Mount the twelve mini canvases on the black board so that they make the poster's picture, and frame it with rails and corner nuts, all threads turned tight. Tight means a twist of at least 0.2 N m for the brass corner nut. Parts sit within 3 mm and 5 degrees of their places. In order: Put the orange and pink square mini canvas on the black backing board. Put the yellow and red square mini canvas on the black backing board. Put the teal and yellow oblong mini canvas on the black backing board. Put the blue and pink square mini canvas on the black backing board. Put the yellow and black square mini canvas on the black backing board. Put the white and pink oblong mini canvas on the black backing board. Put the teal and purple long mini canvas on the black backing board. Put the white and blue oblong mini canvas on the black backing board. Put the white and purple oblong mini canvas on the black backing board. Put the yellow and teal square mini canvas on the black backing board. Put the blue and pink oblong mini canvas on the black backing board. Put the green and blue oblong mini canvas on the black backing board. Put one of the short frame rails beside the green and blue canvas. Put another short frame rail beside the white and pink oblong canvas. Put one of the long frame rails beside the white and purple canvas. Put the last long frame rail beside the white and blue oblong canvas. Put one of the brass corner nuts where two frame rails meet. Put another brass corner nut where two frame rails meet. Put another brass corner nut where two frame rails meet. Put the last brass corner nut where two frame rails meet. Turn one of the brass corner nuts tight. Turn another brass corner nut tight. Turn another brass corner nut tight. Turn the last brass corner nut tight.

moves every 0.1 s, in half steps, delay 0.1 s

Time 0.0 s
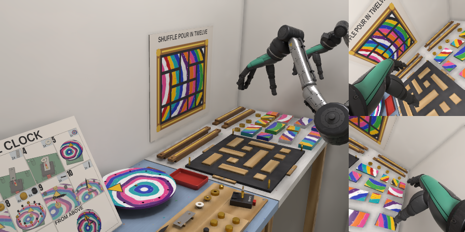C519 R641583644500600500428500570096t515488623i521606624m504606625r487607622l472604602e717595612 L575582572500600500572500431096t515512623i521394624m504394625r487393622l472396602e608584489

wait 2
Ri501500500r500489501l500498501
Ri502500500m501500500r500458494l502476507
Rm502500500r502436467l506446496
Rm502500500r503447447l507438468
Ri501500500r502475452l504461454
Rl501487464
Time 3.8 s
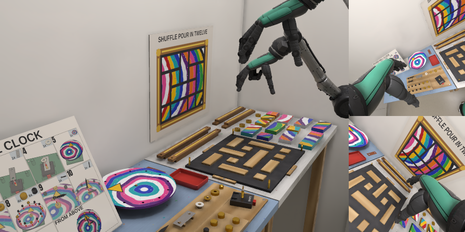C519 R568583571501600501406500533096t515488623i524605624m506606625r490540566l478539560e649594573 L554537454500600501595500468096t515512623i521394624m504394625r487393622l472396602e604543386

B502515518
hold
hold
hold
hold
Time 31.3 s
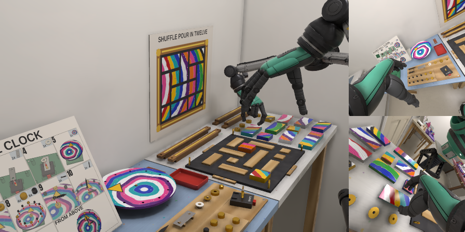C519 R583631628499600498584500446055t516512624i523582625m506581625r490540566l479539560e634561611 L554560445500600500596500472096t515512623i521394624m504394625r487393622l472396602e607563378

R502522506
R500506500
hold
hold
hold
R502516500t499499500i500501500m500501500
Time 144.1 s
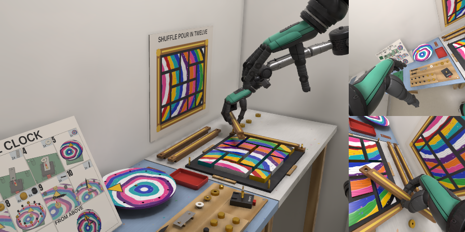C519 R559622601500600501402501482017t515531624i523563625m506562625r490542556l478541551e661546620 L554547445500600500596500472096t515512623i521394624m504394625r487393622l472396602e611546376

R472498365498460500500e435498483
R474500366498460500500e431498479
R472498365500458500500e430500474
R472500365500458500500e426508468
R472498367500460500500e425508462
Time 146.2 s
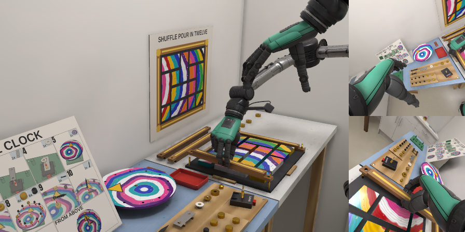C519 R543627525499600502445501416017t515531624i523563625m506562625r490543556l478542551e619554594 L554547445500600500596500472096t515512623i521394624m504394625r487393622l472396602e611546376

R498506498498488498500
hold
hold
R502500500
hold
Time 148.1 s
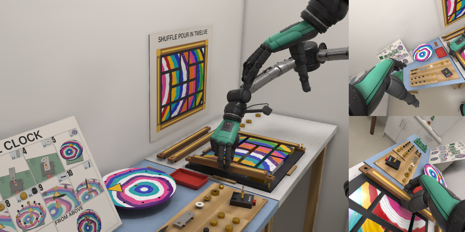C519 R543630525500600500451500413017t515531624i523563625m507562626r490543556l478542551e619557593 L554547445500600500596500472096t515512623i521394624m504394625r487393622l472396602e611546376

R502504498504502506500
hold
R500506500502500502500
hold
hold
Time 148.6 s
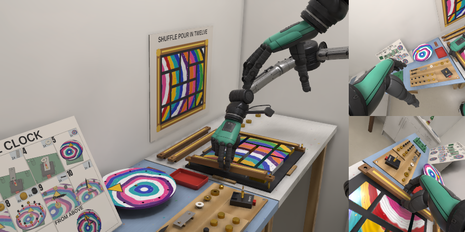C519 R543631525497600502450500413017t515531624i523563625m507562626r490543556l478542551e619556593 L554547445500600500596500472096t515512623i521394624m504394625r487393622l472396602e611546376

hold
hold
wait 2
R500500500
R500506502t502520493m499490496
R500510502
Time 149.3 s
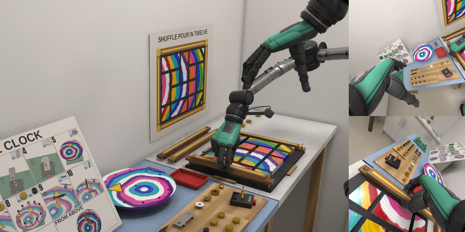C519 R543631525496600502450500414017t515531624i523563625m507562626r490543556l478542551e619557593 L554547445500600500596500472096t515512623i521394624m504394625r487393622l472396602e611546376

R500512500
R500510500
R500508498
hold
hold
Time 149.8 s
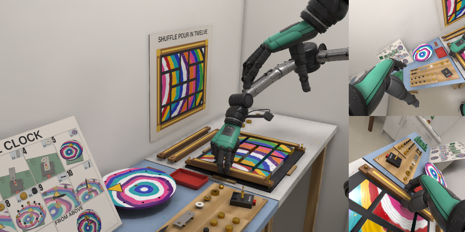C519 R543634525496600502450500414017t515531624i523563625m506562626r490543556l478542551e619558592 L554547445500600500596500472096t515512623i521394624m504394625r487393622l472396602e611546376

hold
Rt501515495i499492497m499492496
R500498500t500505499i500497499m500497499
R500496500t500499500i500501500m500501500
R500494500t500499500i500501500
R500494502t500498500i500502500m500502500
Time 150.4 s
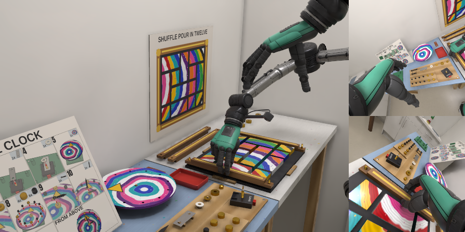C519 R543633525496600502450500413019t515530624i524564626m506563626r490543556l478542551e619558593 L554547445500600500596500472096t515512623i521394624m504394625r487393622l472396602e611546376

R500492502t500498500i500502500m500502500
R500486500t500497500i500503500m500503500
R500482500i500502500m500503500r500499502l500499501
R500488500r500498504l501498503
Rr500499503l501498506
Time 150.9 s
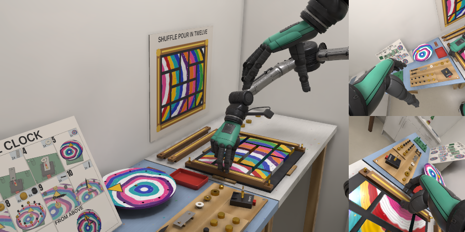C519 R543630525496600502450500413026t515526624i524568625m506567626r490542557l478541551e619557593 L554547445500600500596500472096t515512623i521394624m504394625r487393622l472396602e611546376

Rm500500499r500499506l500500504
Rl500499503
R502496500500502500500t500498500i500502500m500502500r500499505l500500502
R504478500500512500500t500493500i500507500m500507500e501472508
R506462502500524500500r500500502l501500502
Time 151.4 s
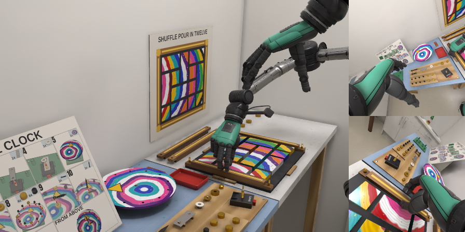C519 R543630525496600502449500414028t515525624i524569625m506568625r490540564l478540557e619555594 L554547445500600500596500472096t515512623i521394624m504394625r487393622l472396602e611546376

R512468505502542498500
R518488505502556494500r500500501e513480517
R519498508500568494500l500500501e519520518
R521500510500576494500
R519498510500582494500
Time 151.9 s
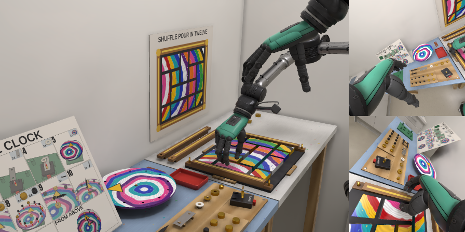C519 R547625527500600504416503445040t515519624i524575625m506574625r490540566l479539559e622552598 L554547445500600500596500472096t515512623i521394624m504394625r487393622l472396602e612546376

R519498510500582494500
R519500510500582494500
R521502510500582494500e484512479
R521500512500582494500e480510474
R521500512498580494500e478512470
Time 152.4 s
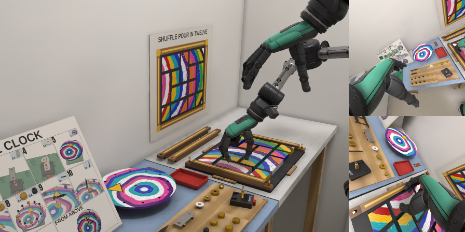C519 R552625529506600500401506515040t515519624i524575625m506574625r490540566l478540559e620556595 L554547445500600500596500472096t515512623i521394624m504394625r487393622l472396602e612546376

R517510509498568494500
R513522507500548496500
R510524503500528496500
R504514502
hold
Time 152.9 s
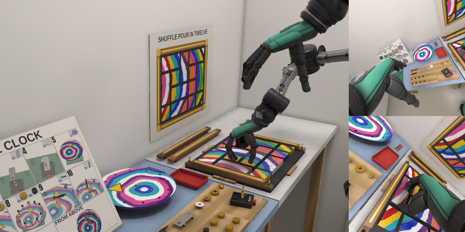C519 R555628531508600495418509556040t515519624i524575625m506574625r490540566l478540559e618560590 L554547445500600500596500472096t515512623i521394624m504394625r487393622l472396602e612546376

hold
hold
R502506500
R502510500
R502514500
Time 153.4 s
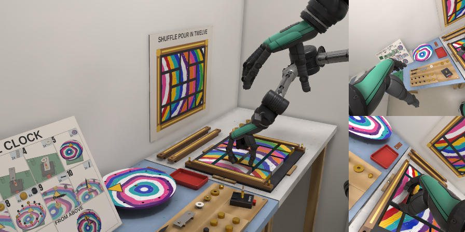C519 R556630531508600496418509556040t515519624i524575625m506574625r490540566l478540559e618561590 L554547445500600500596500472096t515512623i521394624m504394625r487393622l472396602e612546376

R500512500
hold
hold
R498500500
R496500500
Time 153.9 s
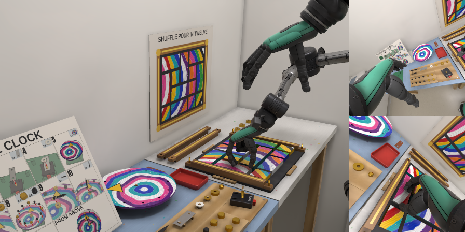C519 R556631531508600496418509556040t515519624i524575625m506574625r490540566l478540559e618561590 L554547445500600500596500472096t515512623i521394624m504394625r487393622l472396602e612546376

R494500498
R494498498
R494498498
R494500500
hold
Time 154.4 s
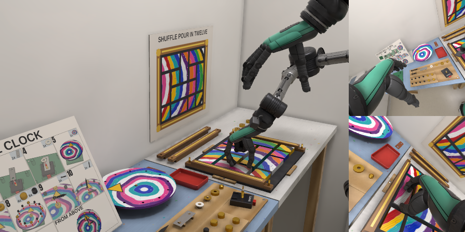C519 R554631531508600496418509556040t515519624i524575625m506574625r490540566l478540559e617562589 L554547445500600500596500472096t515512623i521394624m504394625r487393622l472396602e612546376

R500498500
R500484500
R500468500
R500462500e496478504
R500466500
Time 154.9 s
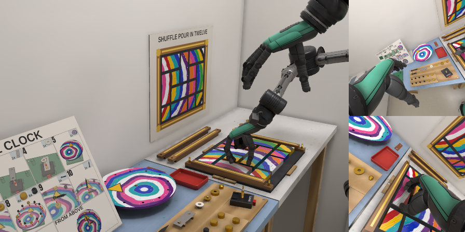C519 R554626531508600495418509556040t515519624i524575625m506574625r490540566l478540559e617559589 L554547445500600500596500472096t515512623i521394624m504394625r487393622l472396602e612546376

R500478500
hold
hold
hold
R484502531502500502500t500501500i500499500
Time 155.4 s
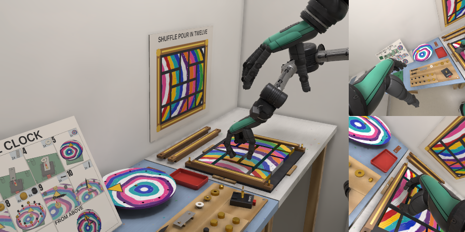C519 R554624531508600496418509556040t515519624i524575625m506574625r490540566l478540559e616558590 L554547445500600500596500472096t515512623i521394624m504394625r487393622l472396602e612546376

R467502564t501507499i500496499m500497499r500500499l501500499
R450502594502500504500t500502500i500497500m500498500r501500500l501500500
R443502608502500506500t500505500i500497500m500498500r500500499e525488534
R439502618504500506500t501511498i499494499m500494499r500500498l500500498
R439502618504500506500t500502500i500499500m500499500r499500500l500500501
